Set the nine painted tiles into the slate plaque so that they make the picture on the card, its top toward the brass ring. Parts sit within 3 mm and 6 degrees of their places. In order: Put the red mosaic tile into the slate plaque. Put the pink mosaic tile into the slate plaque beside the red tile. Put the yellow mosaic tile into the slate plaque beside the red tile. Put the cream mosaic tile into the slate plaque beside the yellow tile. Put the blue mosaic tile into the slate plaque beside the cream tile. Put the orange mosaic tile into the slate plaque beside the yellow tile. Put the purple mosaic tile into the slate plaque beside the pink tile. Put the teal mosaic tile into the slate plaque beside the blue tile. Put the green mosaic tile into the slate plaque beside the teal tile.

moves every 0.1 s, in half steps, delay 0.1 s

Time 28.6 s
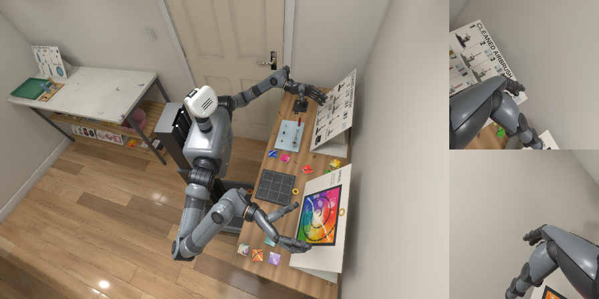C554 R524671294600502508508506401096t517487622i529606624m506607625r482607621e414730293 L570694443522502403407470478096t517513622i529394624m506393625r482393621e482747520

hold
R500496500 L500496500
R500486500e500486500 L500486500e500486500
R500472500e498472501 L500472500e498470501
R498458501e500460500 L500458500e500460500
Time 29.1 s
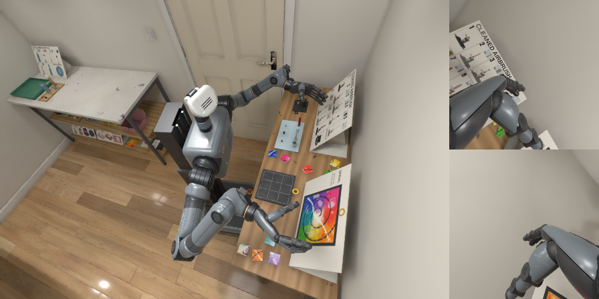C554 R524668294600502508508506401096t517487622i529606624m506607625r482607621e414728293 L570692443522502403407470478096t517513622i529394624m506393625r482393621e482746520

R498448501e505452496 L498450501e505454502
R500448500e505452496 L500450500e505454502
R502456499e502456499 L500456500e503456501
R500460500e498460501 L500460500e500460500
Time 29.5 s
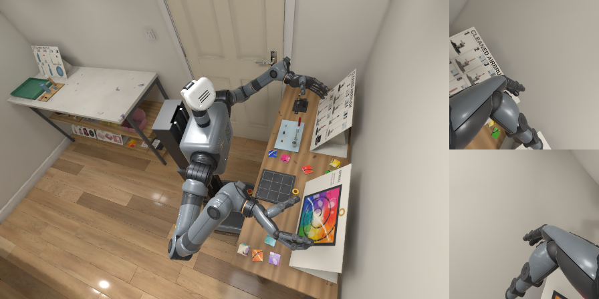C554 R524658294600502508508506401096t517487622i529606624m506607625r482607621e415719292 L570681443522502403407470478096t517513622i529394624m506393625r482393621e483736520

R500460500e498460501 L500460500e500460500
R500460500e498460501 L500460500e500460500
R500458500e500460500 L500458500e500458500
R500458500e500460500 L500458500e500458500
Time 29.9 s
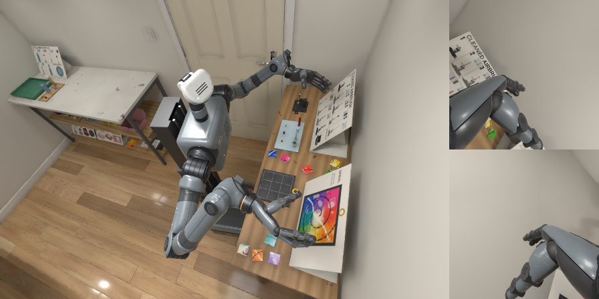C554 R524650294600502508508506401096t517487622i529606624m506607625r482607621e415710292 L570674443522502403407470478096t517513622i529394624m506393625r482393621e483727520

R500460500e498460501 L500458500e499460498
R500460500e498460501 L500458500e499458498
R500462500e497462504 L498462501e496460500
R498472501e494470505 L498474501e490468498
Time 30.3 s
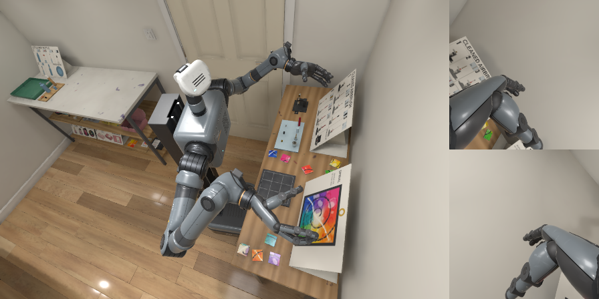C554 R524641294600502508508506401096t517487622i529606624m506607625r482607621e415701292 L570664443522502403407470478096t517513622i529394624m506393625r482393621e483718520

R498488501e495484504 L500488500e495484498
hold
hold
hold
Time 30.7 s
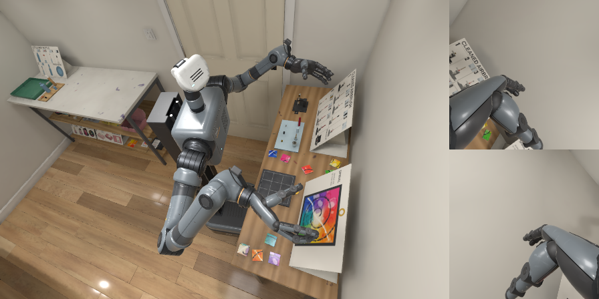C554 R524638294600502508508506400096t517487622i529606624m506607625r482607621e414697293 L570661443522502403407470478096t517513622i529394624m506393625r482393621e482714520

L500498500
R500498500
B495500493
B484500478
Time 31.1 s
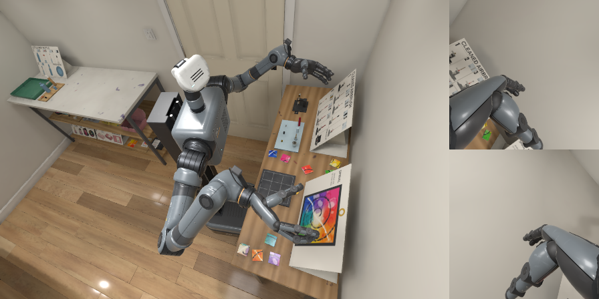C554 R524638294600502508508506400096t517487622i529606624m506607625r482607621e414697293 L570661443522502403407470478096t517513622i529394624m506393625r482393621e482714520

R493498499 B471501459
L487494497 B460502443
R479494499 B454503434
B452503434
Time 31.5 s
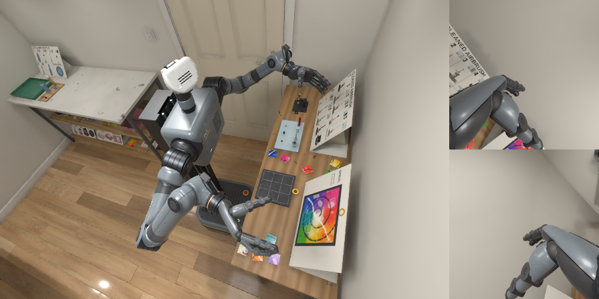C554 R495638286600503495495506400096t517487622i529606624m506607625r482607621e391697298 L560661428509502400405470490096t517513622i529394623m506393625r482393621e482714517

B454503438
B461502448
B471501462
L506502499 B484501480
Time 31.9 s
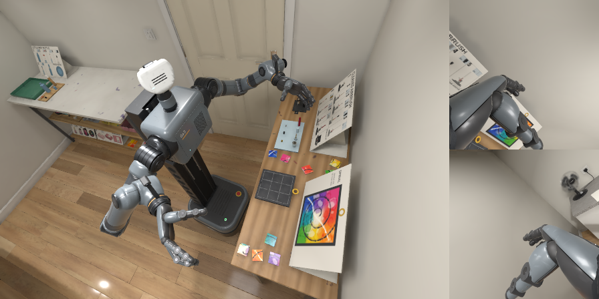C554 R452637283597502478478506403096t517487622i529606623m506607625r482607621e351697313 L541661410492502400405471507096t517513622i529394623m506393625r482393621e482714511

R510504497 L508502498
R514504497 L511504499
hold
R503498501
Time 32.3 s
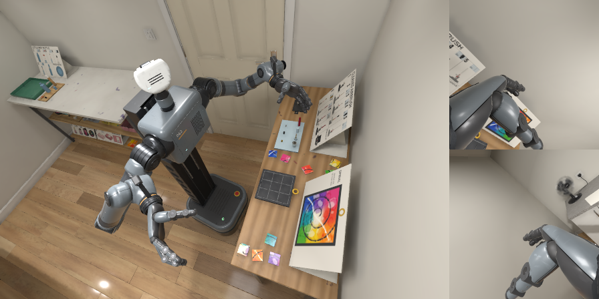C554 R448638283597502476476506403096t517487622i529606623m506607625r482607621e344697317 L540661408490502401405470509096t517513622i529394623m506393625r482393621e481714510

hold
hold
hold
hold
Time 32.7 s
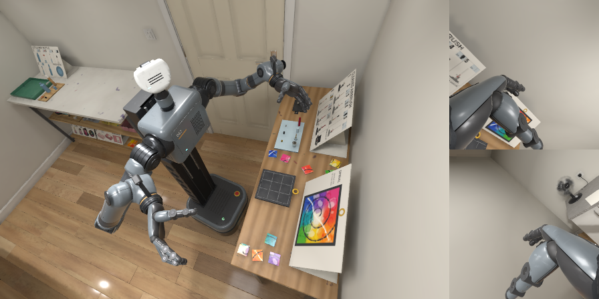C554 R448638283597502476476506403096t517487622i529606623m506607625r482607621e344697316 L539661409490502401405470509096t517513622i529394623m506393625r482393621e481714510

hold
hold
Lm500501500
Lm500515500r501508501
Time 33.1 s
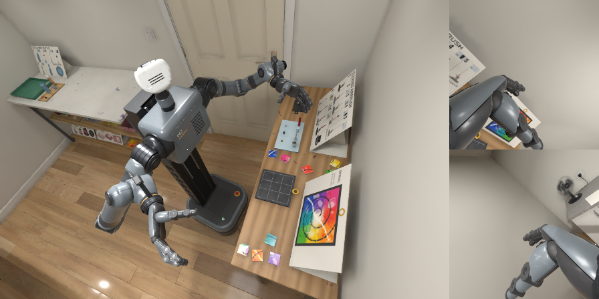C554 R448638283597502476476506403096t517487622i529606623m506607625r482607621e344697316 L540661409490502401405470509096t517513622i529394623m506393625r482393621e481714510

Lm500547486r503537497
Li500501500m500555466r505562472
Lm500544454r504556453
Lm500520464r502529451
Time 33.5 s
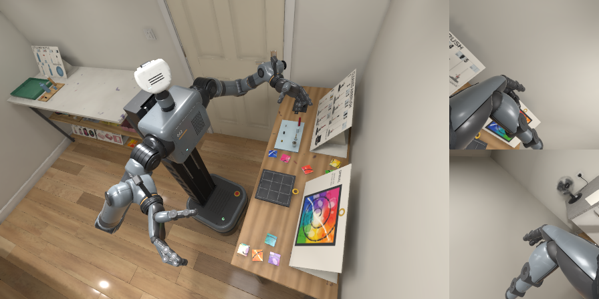C554 R448638283597502476476506403096t517487622i529606623m506607625r482607621e344697316 L540661409490502401405470509077t517513622i529395624m506445602r486444608e481714510

Lm500506482
Lm500501494r500500490
Lm500500498r500500496
Lr500500498
L498494496495502504500
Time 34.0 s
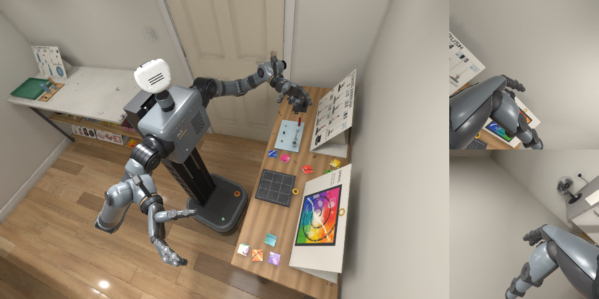C554 R448638283597502476476506403096t517487622i529606623m506607625r482607621e344697316 L540661409490502401405470509071t517513622i529395624m506456576r487460569e481714510

L495486494487504511500e504500498
L492476488476504519500e502500499
L491466487466506526500e503500496
L490454485459510534500e507500492
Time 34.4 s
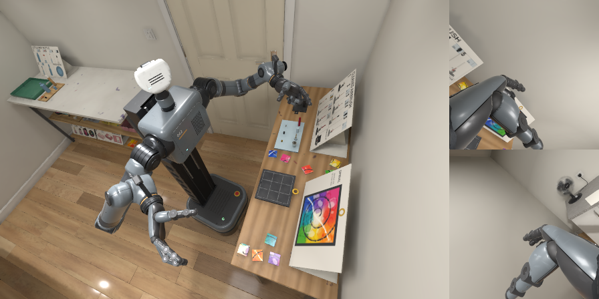C554 R448638283597502476476506403096t517487622i529606623m506607625r482607621e344697316 L539658407488492401408464514071t517513622i529395624m506456575r487460567e482714509

L494448487450514544500e509500491
L498442492445516556500e509500491
L505440496439518566500e511500490
L514440502432522576500e512500488
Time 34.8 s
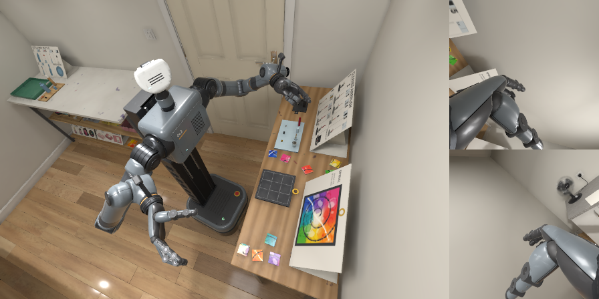C554 R448638283597502476476506403096t517487622i529606623m506607625r482607621e344697316 L538646405488454412425446538071t517513622i529395624m506456575r487460567e484714508

L531446509428526584500e514502487
L546454513426528594500e514500484
L563472516424530604500e514500484
L577490516421532612500e514500484
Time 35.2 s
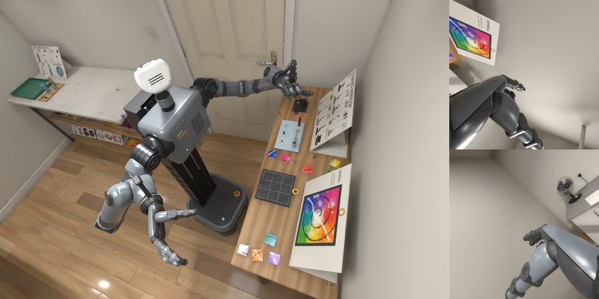C554 R448638283597502476476506403096t517487622i529606623m506607625r482607621e344697316 L543634407512419442465442573071t517513622i529395624m506456575r487460567e487713505

L588516512421532617500
L595540507421532621500
L598568499420530624500
L594592492421524626500
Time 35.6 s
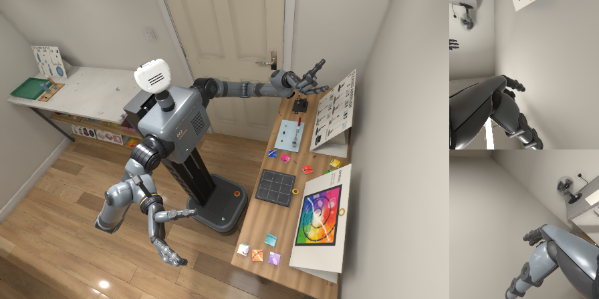C554 R448638283597502476475506403096t517487622i529606623m506607625r482607621e344697316 L563634411570432479518489598071t517513622i529395624m506456575r487460567e490713502

L584614481423520625500e514496484
L570630475425512624500e515492486
L553640472429504619500e515492486
L537648471435496617500e514494487
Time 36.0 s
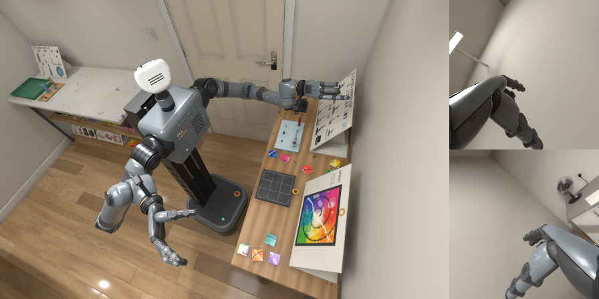C554 R448638283597502476475506403096t517487622i529606623m506607625r482607621e344697316 L583658409599506484509562578071t517513622i529395624m506456575r487460567e493712498

L519650471441488611500e514492487
L503646474449482605500e513492489
L489638478458476596500e513492489
L480626483465472588500e513492489
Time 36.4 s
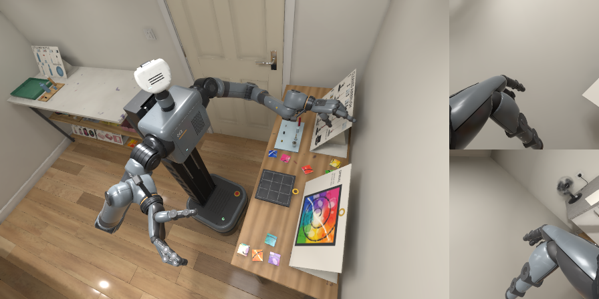C554 R448638283597502476475506403096t517487622i529606623m506607625r482607621e344697316 L588696402561573469437568537071t517513622i529395623m506456575r487460567e496711495

L474612488473470578500e511492490
L470600493482470567500e509494491
L469584495488472557500e509494491
L470570499492474548500e508494494
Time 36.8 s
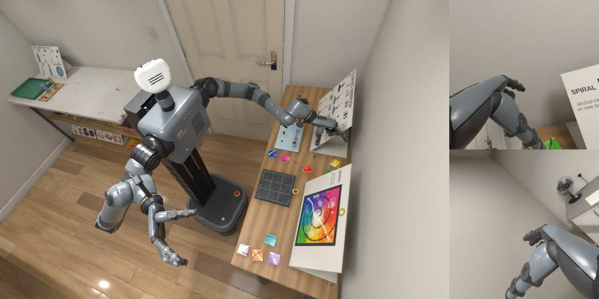C554 R448638283597502476476506403096t517487622i529606623m506607625r482607621e344697316 L581722399520589460404525508071t517513622i529395623m506456575r487460567e498710493

L474556502494478538500e506496495
L481538503497484526500e503498496
L487522502499490516500e503498496
L494512501500496509500e502498499
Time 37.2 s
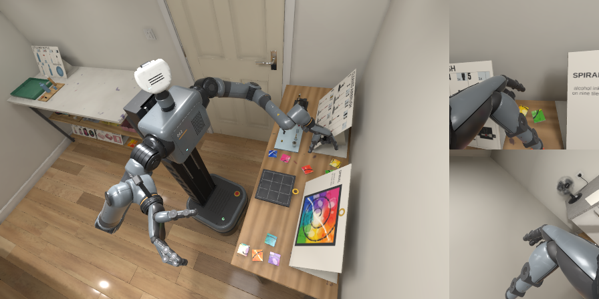C554 R448638283597502476476506403096t517487622i529606623m506607625r482607621e344697316 L575734399501590457401497490071t517513622i529395623m506456575r487460567e499709492

hold
hold
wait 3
L499498503
hold
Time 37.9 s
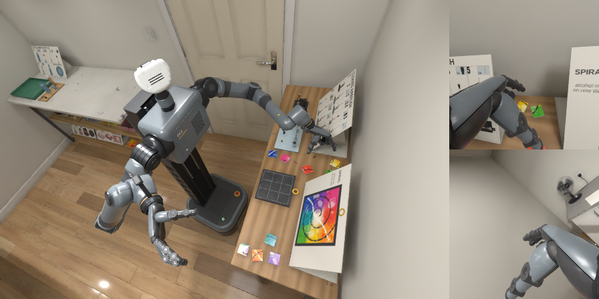C554 R448638283597502476476506403096t517487622i529606623m506607625r482607621e344697316 L574736399499590457401493488071t517513622i529395623m506456575r487460567e499709492

hold
hold
L507512496t500495502i499510502
L514524493t500489502i499516500
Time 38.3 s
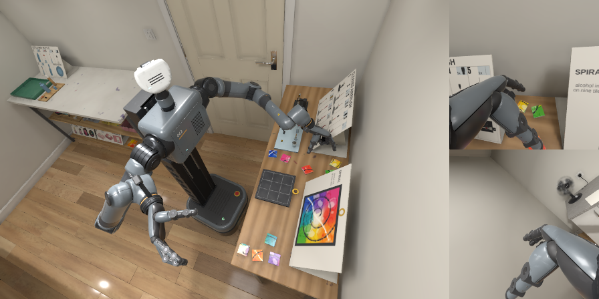C554 R448638283597502476476506403096t517487622i529606623m506607625r482607621e344697316 L574736399499590457401493488071t517513622i529395624m506456575r487460567e499709492

L521540488i499515498
L529552486t500489500i499512492
L536566482500498500500t500490496
L541574480t500490491i500504493
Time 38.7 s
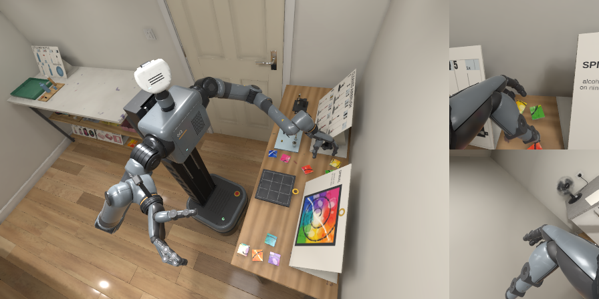C554 R448638283597502476476506403096t517487622i529606623m506607625r482607621e344697316 L578744397498590457401493489051t517501624i527413622m506456575r487460567e500711488

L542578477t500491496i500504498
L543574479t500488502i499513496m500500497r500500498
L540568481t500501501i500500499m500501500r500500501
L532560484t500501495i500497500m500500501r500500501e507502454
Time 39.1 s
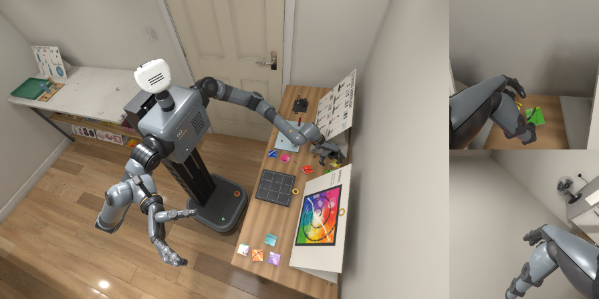C554 R448638283597502476475506403096t517487622i529606623m506607625r482607621e344697316 L588762392498590457401493488031t517487621i526424615m506456574r487460566e501714477

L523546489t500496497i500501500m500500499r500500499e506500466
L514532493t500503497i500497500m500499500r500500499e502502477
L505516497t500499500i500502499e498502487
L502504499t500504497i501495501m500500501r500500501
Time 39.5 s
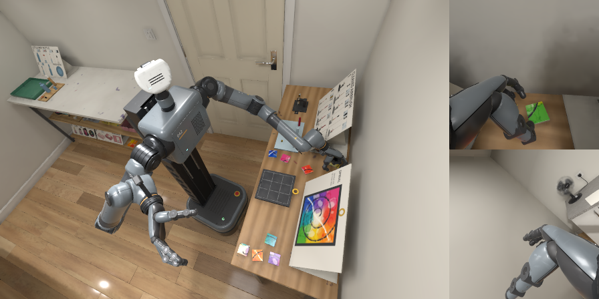C554 R448638283597502476475506403096t517487622i529606623m506607625r482607621e344697316 L592771390498590457401493488033t517488617i527421615m506456574r487460566e502715469

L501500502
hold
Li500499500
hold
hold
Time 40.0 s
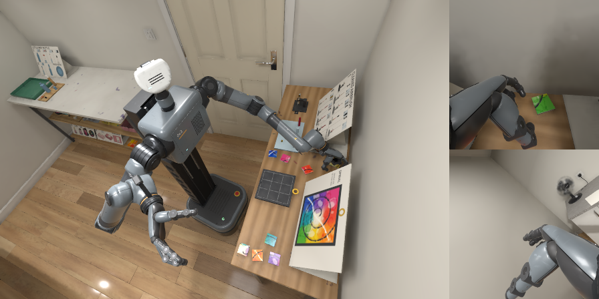C554 R448638283597502476476506403096t517487622i529606623m506607625r482607621e344697317 L592771390499590457401493488037t517490614i527417616m506456575r487460567e502715469

L495486503500496500500
L486472507502492499500
L461474517502486499500
L437484526503482501500
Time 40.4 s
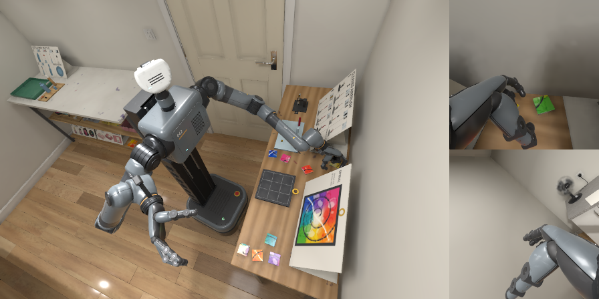C554 R448638282597502476476506403096t517487622i529606623m506607625r482607621e344697317 L590767391501591458402494484037t517490614i527417615m506456575r487460567e501715471

L417494536501478502500e462528559
L410500540501476502500e456530560
L414512538500476500500e453530550
L426520532500480500500
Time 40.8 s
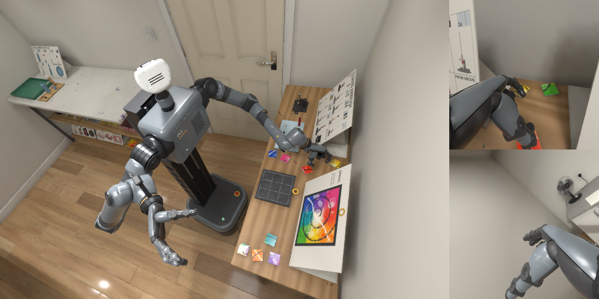C554 R448638283597502476476506403096t517487622i529606623m506607625r482607621e344697316 L573766398508591459406494467038t517490614i527417615m506456575r487460567e493721483

L446526522499484503500
L466526512499490503500
L483518506
L495508503500498500500
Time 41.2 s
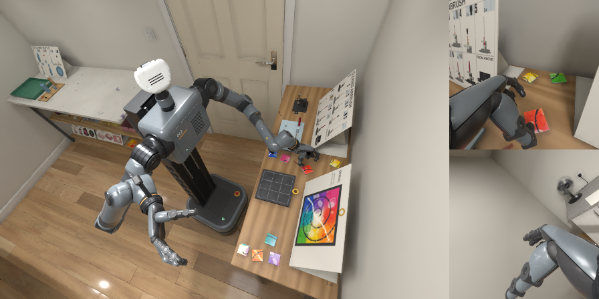C554 R448638283597502476476506403096t517487622i529606623m506607625r482607621e344697316 L563771403512591459410494458038t517490614i527417615m506456575r487460567e485726488

hold
L500500500
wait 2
L499502498
L498506496
L499508494500502500500
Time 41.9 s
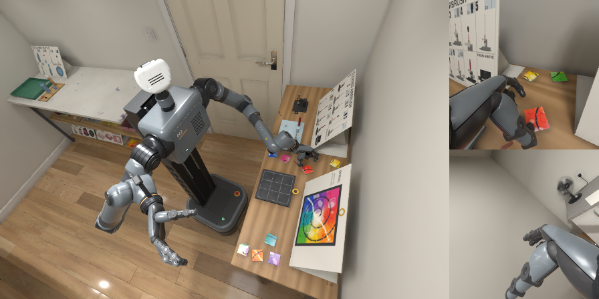C554 R448638283597502476476506403096t517487622i529606623m506607625r482607621e344697316 L563771403513590459410494457038t517490614i527417615m506456575r487460567e485726488

L498508492
L498508492
L498508492
L499508494
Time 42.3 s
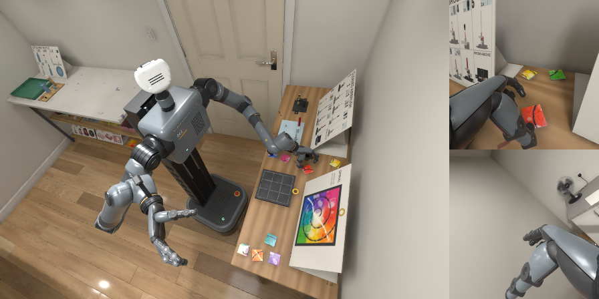C554 R448638283597502476476506403096t517487622i529606623m506607625r482607621e344697316 L562773401512590459409494458038t517490614i527417615m506456575r487460567e484727487

L499510494501502502500
L499510494
L496510493
L496510493
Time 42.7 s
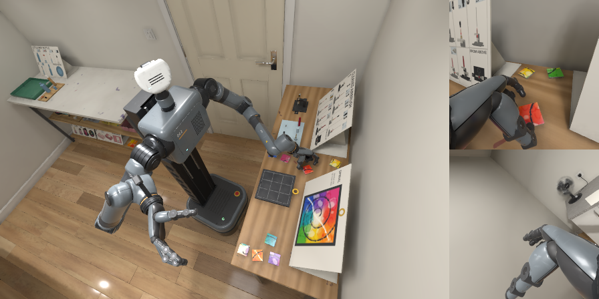C554 R448638283597502476476506403096t517487622i529606623m506607625r482607621e344697316 L562775400511591460409493459038t517490614i527417615m506456575r487460567e485727485

L498508492500502500500
L499508494
L499510498
L501510502
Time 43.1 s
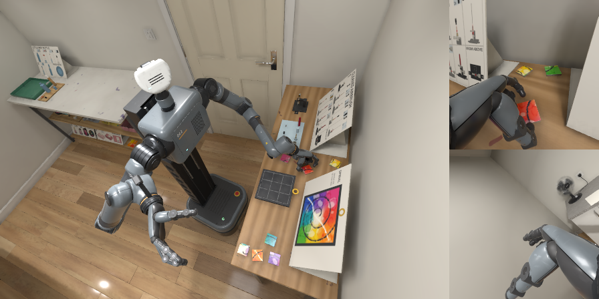C554 R448638283597502476476506403096t517487622i529606623m506607625r482607621e344697316 L562777398511591460409493460038t517490614i527417615m506456575r487460567e485728484

L501512502
L500512500
L500512500
L500500500
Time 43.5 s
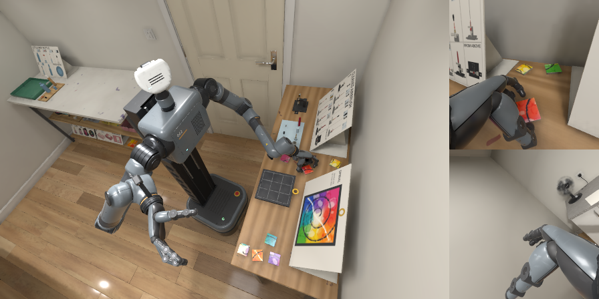C554 R448638283597502476476506403096t517487622i529606623m506607625r482607621e344697316 L562779398511591459409493460037t517490614i527418615m506456575r487460567e484728484

L498498501
hold
hold
hold
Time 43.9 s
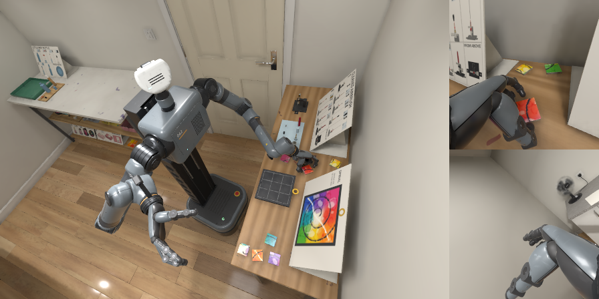C554 R448638283597502476476506403096t517487622i529606623m506607625r482607621e344697316 L562779398511591460409493460038t517490614i527418615m506456575r487460567e484728484

L500500500
hold
L500504500
Lt500496495i500504495
L498506501t500495494i500505494
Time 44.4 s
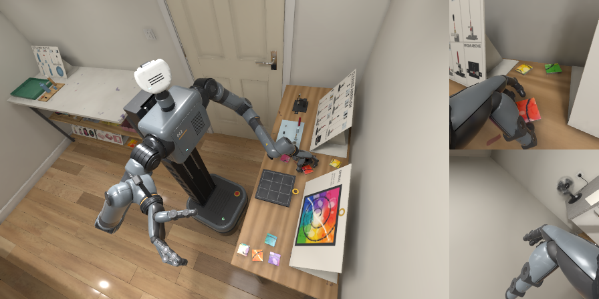C554 R448638283597502476476506403096t517487622i529606623m506607625r482607621e344697316 L562779398511591459409493460037t517490614i527418615m506456575r487460567e484728484

L500504500t500495495
Lt500495498i500504498
Lt500495499i500504499
Li500505499
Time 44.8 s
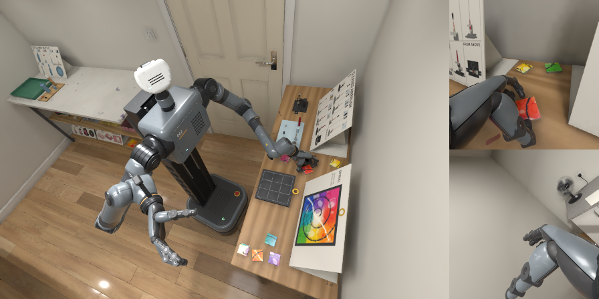C554 R448638283597502476476506403096t517487622i529606623m506607625r482607621e344697316 L562780398511591460409493460029t517485608i527423609m506456575r487460567e484728483

Lt500500499i500502500
Lt500498499i500502499
Lt500496499i500503499m500500497r500500498
Li500504499r500500497
L500498500t501494499i500505499m500500497
L500492500i500506498m500500497r500500497
